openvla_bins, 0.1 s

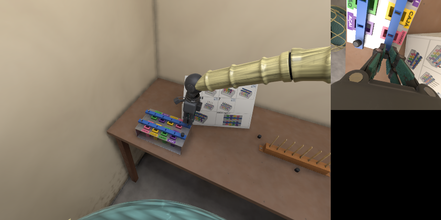R 123 52 837, -1 71 71, 42 -64 64, 14. Base. Camera 779, 0 -71 -71

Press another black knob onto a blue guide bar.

128 128 128 128 128 128 17 128 128 128
